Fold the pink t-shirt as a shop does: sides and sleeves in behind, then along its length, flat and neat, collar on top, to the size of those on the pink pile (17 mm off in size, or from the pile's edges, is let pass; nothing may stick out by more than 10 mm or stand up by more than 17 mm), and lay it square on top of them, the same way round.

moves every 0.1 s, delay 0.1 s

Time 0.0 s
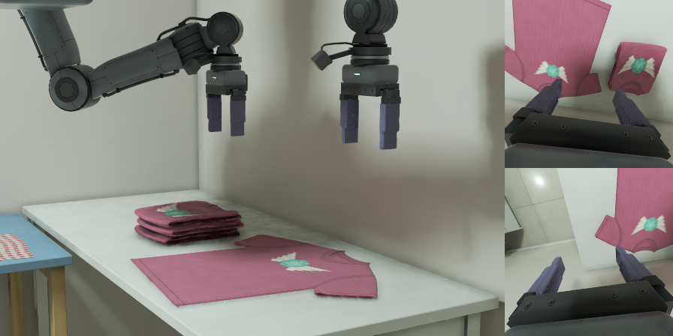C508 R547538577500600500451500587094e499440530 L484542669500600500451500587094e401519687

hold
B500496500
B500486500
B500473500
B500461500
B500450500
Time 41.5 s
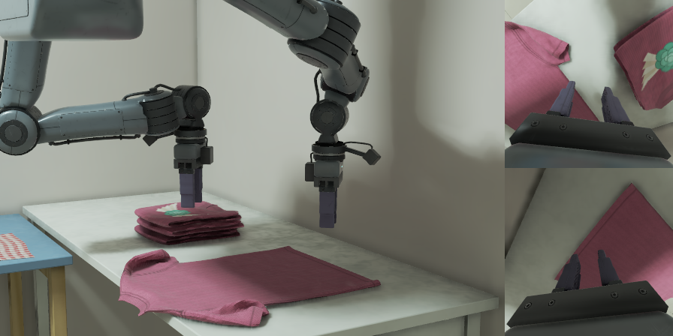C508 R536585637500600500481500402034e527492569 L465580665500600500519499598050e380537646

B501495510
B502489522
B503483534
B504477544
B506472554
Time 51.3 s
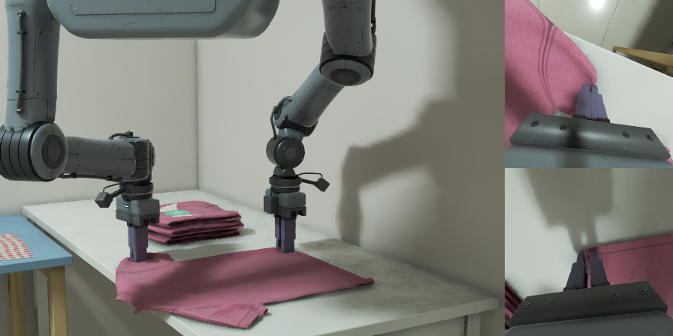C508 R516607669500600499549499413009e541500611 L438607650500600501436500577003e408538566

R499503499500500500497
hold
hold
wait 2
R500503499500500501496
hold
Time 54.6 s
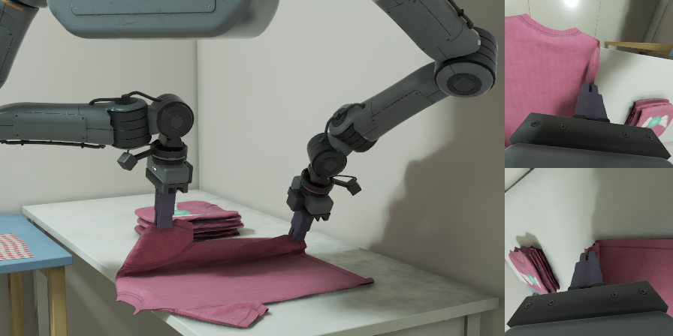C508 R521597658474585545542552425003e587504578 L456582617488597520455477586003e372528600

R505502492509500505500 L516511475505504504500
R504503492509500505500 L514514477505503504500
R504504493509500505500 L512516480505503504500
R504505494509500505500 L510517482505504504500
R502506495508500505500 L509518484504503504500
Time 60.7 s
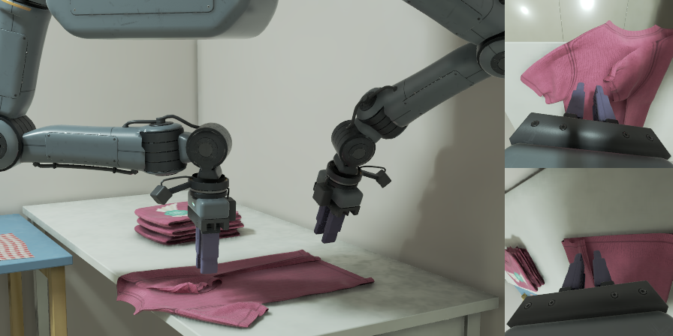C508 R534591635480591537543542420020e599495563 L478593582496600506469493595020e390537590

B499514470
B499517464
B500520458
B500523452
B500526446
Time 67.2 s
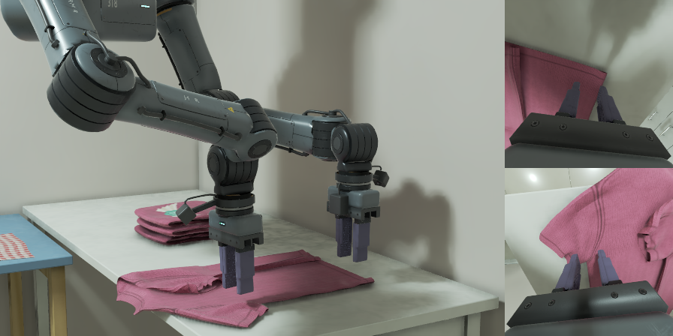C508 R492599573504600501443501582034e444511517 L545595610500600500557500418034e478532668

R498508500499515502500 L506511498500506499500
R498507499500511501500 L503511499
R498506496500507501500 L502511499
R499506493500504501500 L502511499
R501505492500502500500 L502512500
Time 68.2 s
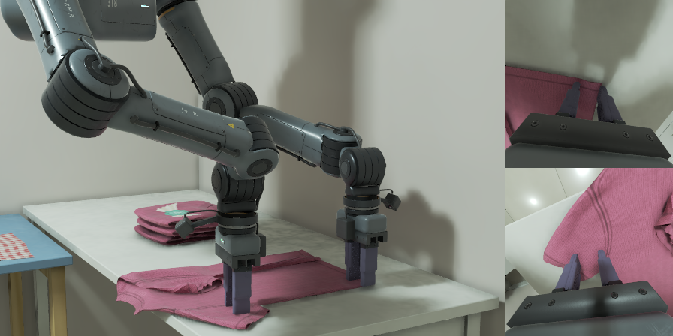C508 R492606567500600500467500594034e442513518 L549607609500600500549500413034e486528668

R501500487
R501500485
R502500485
R502500485e498493492
R501500486
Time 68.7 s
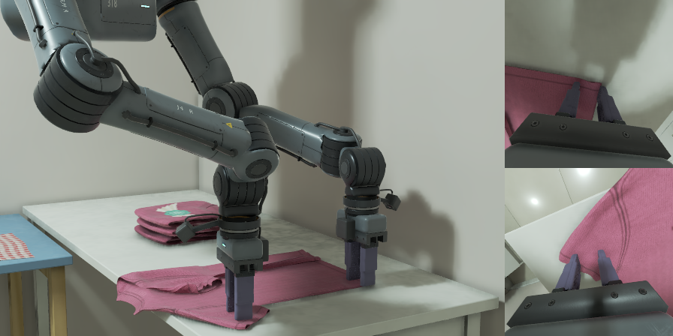C508 R493606560500600500467500594034e440511515 L549607609500600500549500413034e486528668

R501500488
R501500491
R501500494
hold
hold
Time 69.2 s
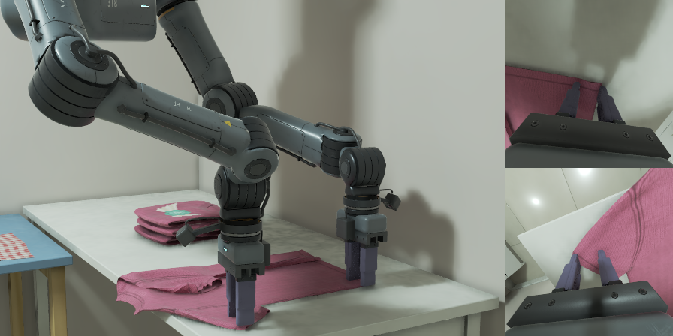C508 R493606554500600500467500594034e439509512 L549607609500600500549500413034e486528668

hold
R500502499 L500501500
R500504497 L500502500
R500504497500501499500 L500502500500500501500
R500504497 L499502500
hold
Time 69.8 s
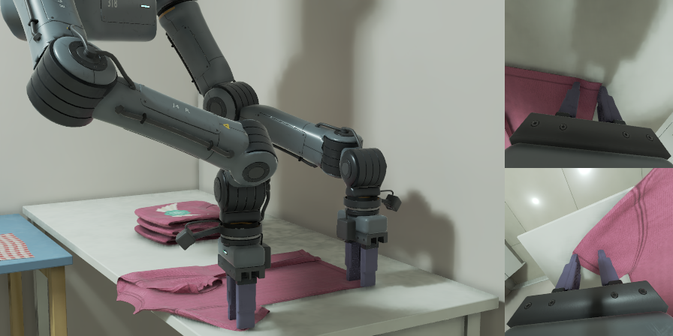C508 R494607554500600500467500595034e439509512 L549607609500600500549500413034e487528667

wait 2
R499503498499500500497 L499502501500500500497
R499503498499500500508 L499503501500500500508
R498502499
hold
R498503499500500501497
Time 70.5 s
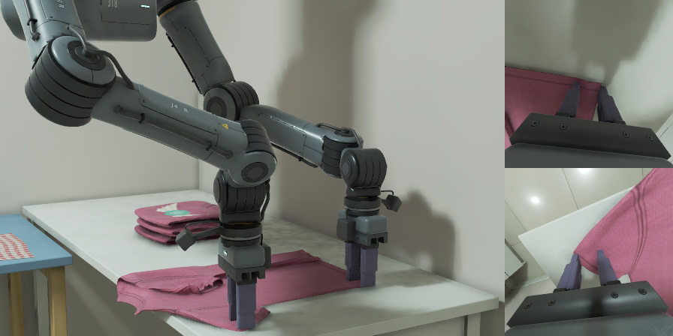C508 R494607553501600500467500595032e438508512 L549607609500600501549501413033e487528667

L499503500499500500497
hold
R498503500499500500508
R498503499499500500497 L499503501500500500508
L499503501500500500497
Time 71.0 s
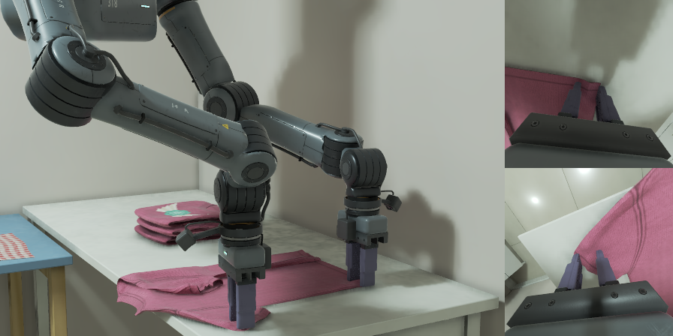C508 R494607553501600500467500595029e438508512 L549607609500600500549500413029e487528667

hold
R498503500
R498503500499500501497 L499503501500500500508
L499503501500500500497
R498503500500500501497
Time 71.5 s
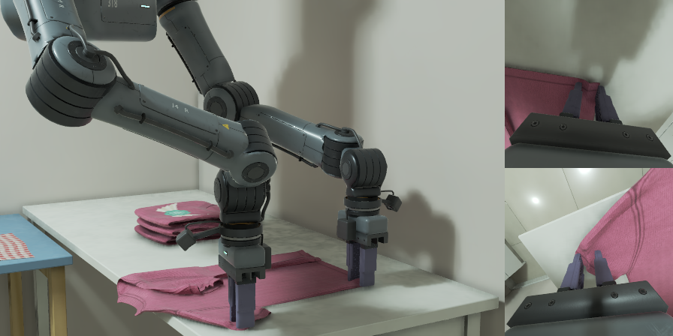C508 R494607553501600500467500595023e439509512 L549607609500600500549501413027e487528667

hold
R498502499499500500497 L498503501499500500508
hold
R498503500500500500497 L499503501500500500497
hold
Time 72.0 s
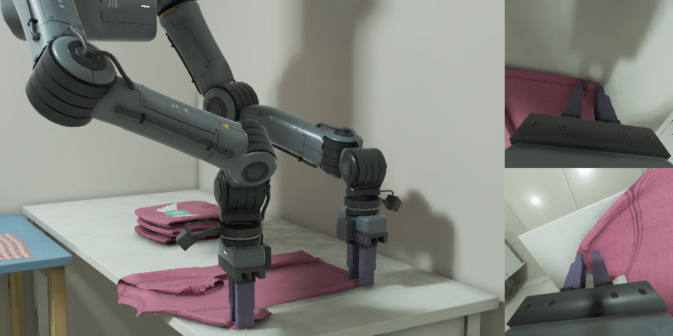C508 R494607553501600500467500595015e438509512 L549607609500600500549500413024e486528667

R498503499499500501497
L498504501
R498503500500500500497 L498504501500500500497
R498503500500500500500
R498503499500500501497 L498503501500500500497
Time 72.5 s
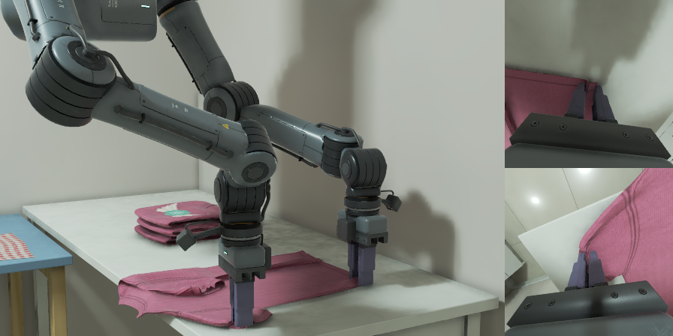C508 R494607553501600500467500595009e438508512 L549607609500600500549500413018e487528667

hold
L499503501499500501497
R498502500499500500500 L499504501
L499504500500500500497
R498503499
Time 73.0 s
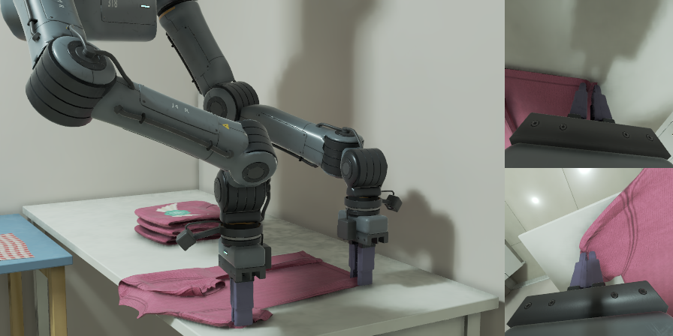C508 R494607553501600500467500594004e438509512 L549607609499600500549500413012e487528667

L498503501500500500497
hold
hold
L498504501
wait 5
L498503501
hold
hold
R498503500500500501497e497505504 L498503501500500500497
Re490513508
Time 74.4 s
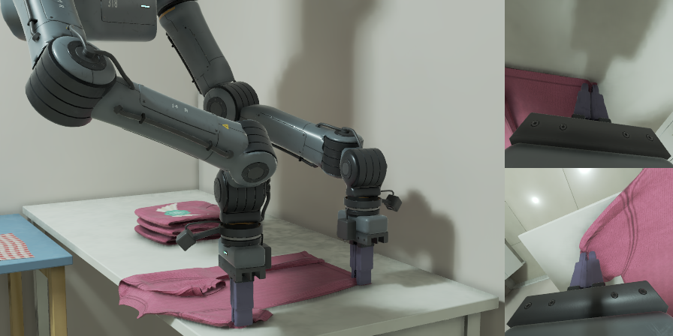C508 R494607553501600500467500594004e438509512 L549607609500600500549500413005e487528667

Re485519512
R498502500499500500505e483521515 L498503501500500501505
Re483521517
Re484521518 L498503500500500500505
Re485520520
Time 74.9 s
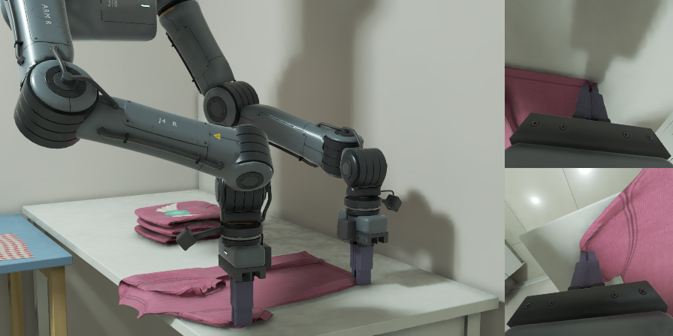C508 R494607553501600500467500594003e431517518 L549607609500600500549500413004e487528667

Re486519522
Re487519523 L499503501500500500505
Re487519525
Re488517527
Re489516529
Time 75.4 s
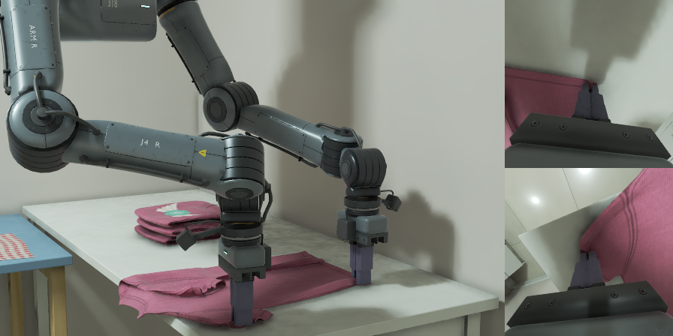C508 R494607553501600500467500594004e424528529 L549607609500600500549500413004e486528668

Re490515529
Re491514530
Re492512531
R499503500e492511531
Re492509529
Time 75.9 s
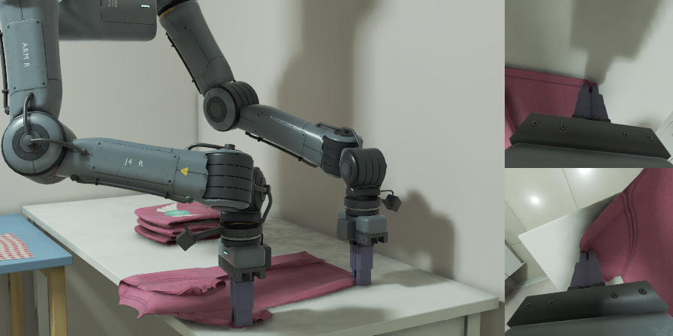C508 R494607553501600500467500594004e419535545 L549607609500600500549500413004e487528667

Re492507526
Re491505522
Re490504519
Re489503515
Re489502512
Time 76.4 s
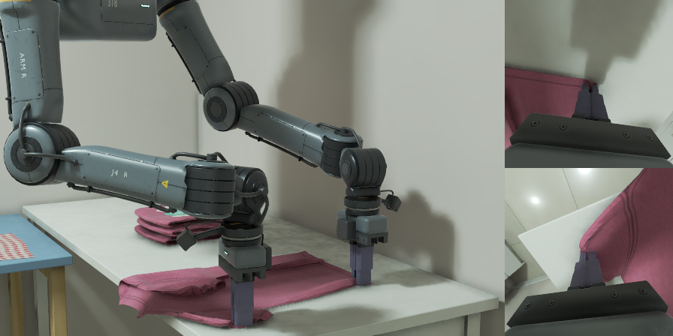C508 R494607553501600500467500594004e415539560 L549607609500600500549500413004e487528667

Re490501510
Re490501508
Re490501507
hold
Re492500504
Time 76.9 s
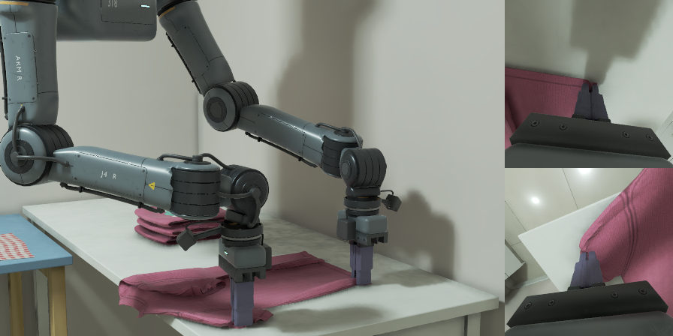C508 R494607553500600500467500594004e410540567 L549607609500600500549500413004e487528668

R498501500 L498503501
R496496502 L498501502498500499500
R496489504499498500500 L498499502495500498500
R496484507498497499500 L497497503494500497500
R495482509498497498500 L498495503494500497500
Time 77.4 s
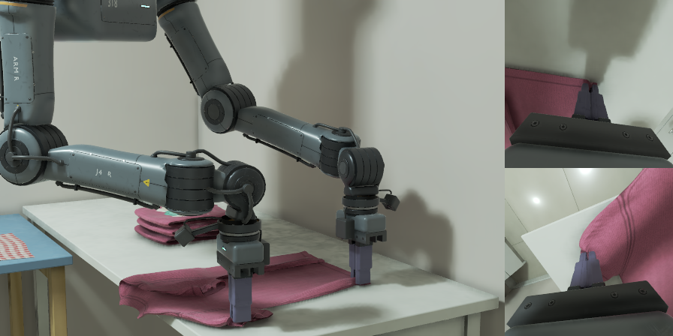C508 R493604554501600500466501594004e408540571 L549607609502600496549496413004e484529669

R494480510498498498500 L498494503493500497500
R493479512497497498500e483498504 L499493503492500496500
R493480515496497497500 L498493505492500495500
R491481516496497496500 L497493505492500495500
R490481517496496496500 L497494505492500496500
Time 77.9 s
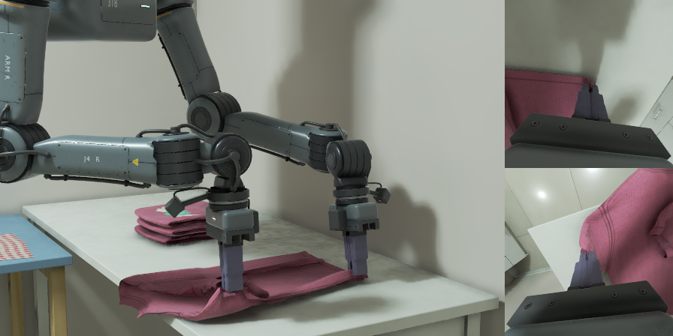C508 R490593560505600494461507592004e399539572 L548603611509598483548481414004e476534677

R489482520495496496500 L497494505491500496500
R488484523494496496500 L497494506491500495500
R487486524494496496500 L496495507491500495500
R487490525493496496500 L496496507490500495500
R487493526493496495500 L496497507490500494500
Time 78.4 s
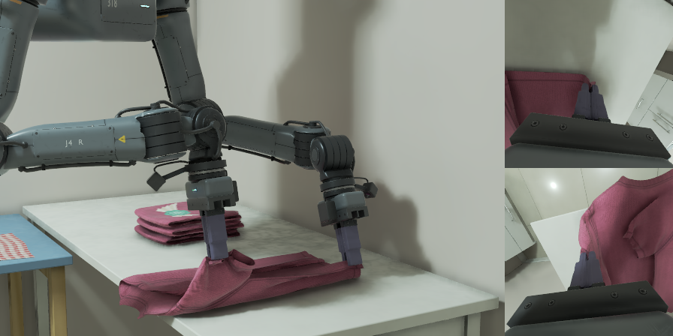C508 R484585570513598486456519588003e390536558 L546600614517594469546465418004e466538684

R487496526493496495500 L497497507491500494500
R486500526492496496500 L496498507491500495500
R487504526492496496500 L497500507490500495500
R488507525491495495500 L497501508490500495500e483501510
R488509523491496495500 L496502507491500495500
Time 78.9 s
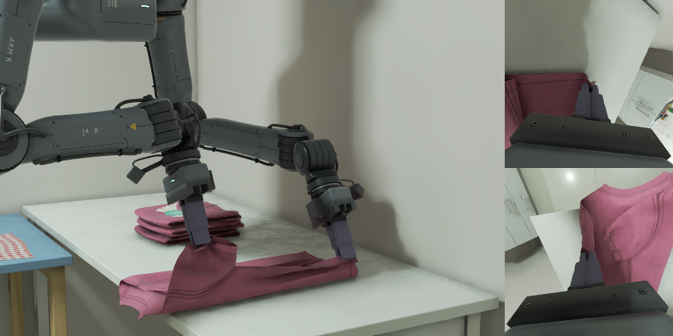C508 R475582586525593471452537579003e404532536 L544598618527583452541445427004e457539693

R489512521491496496500 L496502506491500495500
R490514520491496496500 L497503506491500495500
R491515518490496496500 L498504506491500495500
R492516515490497496500 L498505504492500496500
R493517513491497496500 L498505503493500496500
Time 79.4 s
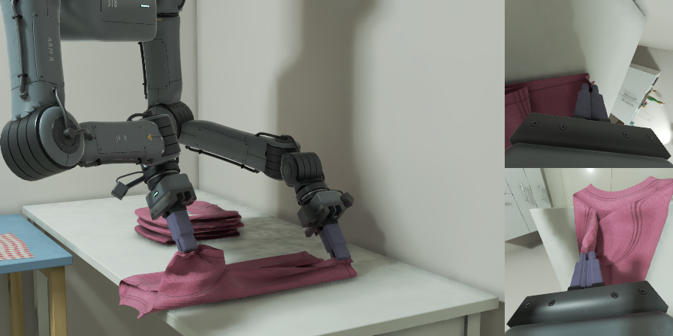C508 R470588596535584459451554569003e423532539 L542600622533572440536431437004e449539698

R495517511492497496500 L498505503493500496500
R495517509492497497500 L498505503493500496500
R496515507492497497500 L499504502494500497500
R497513505493498497500 L499504502495500497500
R499508503496499499500 L500502501497500498500
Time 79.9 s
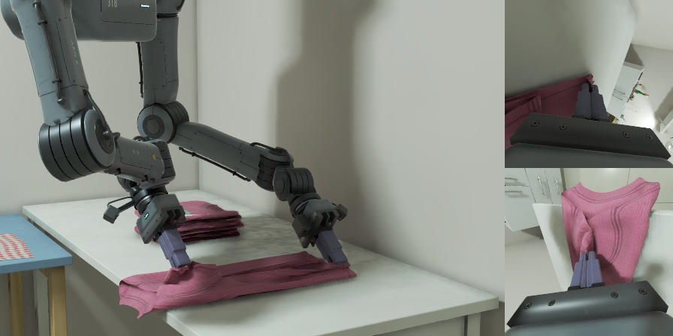C508 R466597602544573448452568555003e432534549 L541602623538561431530421447004e447539700

hold
hold
hold
hold
hold
R499500500
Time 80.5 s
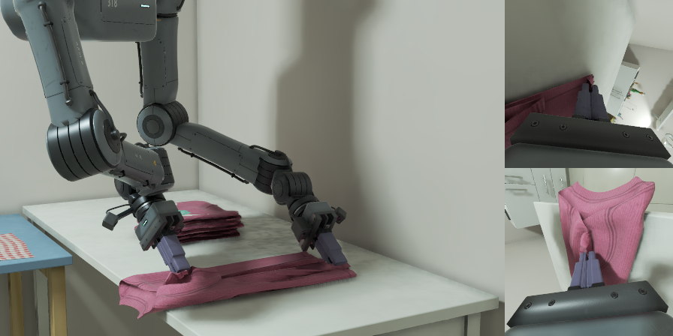C508 R466600603546570445452571551003e433534552 L541603624540558429528418450004e447539700

hold
hold
hold
R499500502503500501500
R497500504506500503500 L499500501
R496500504507499504500 L498499502
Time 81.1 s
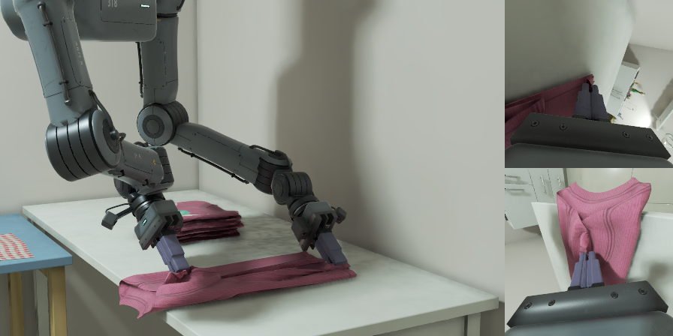C508 R465600604545572447451569553003e433534551 L541603624540558429528418450004e447539700

R497500504507499503500
R498500503
R500500501
L500500501
hold
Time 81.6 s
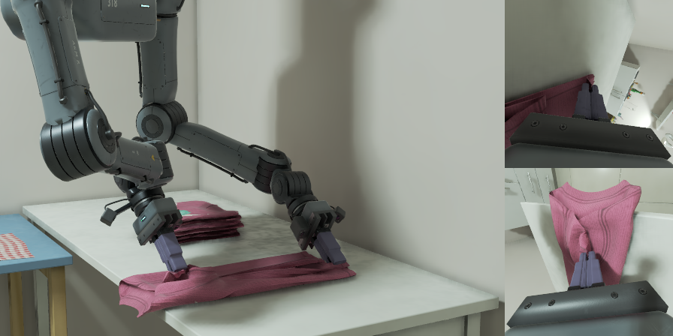C508 R464600605543577453448563558003e432534549 L540603624540558429528418450004e446539701

hold
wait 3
R500500500500500501516 L500500500499500500515
hold
R500500500500500500500 L500500500500500500500
hold
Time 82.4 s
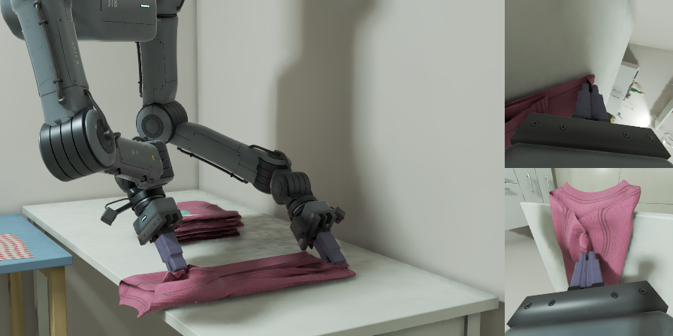C508 R464600605542578453448563558003e432534549 L540603624540557428528418450004e446539701

hold
hold
hold
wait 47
R499500500501500501500 L500500500501500500500
R498500502503500502500 L499500502503500501500
